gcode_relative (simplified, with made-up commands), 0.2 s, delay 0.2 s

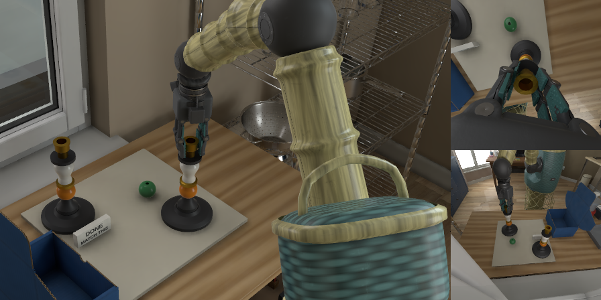R 640 -599 236, 0 0 -100, -69 -72 0, 34. Camera -18 499 1191, 37 -71 -60, -86 -50 7

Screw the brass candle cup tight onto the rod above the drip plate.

G91 G1 X0.3 Y0.1 Z-1.1 A0.0 B0.0 C-20.9 S20.1
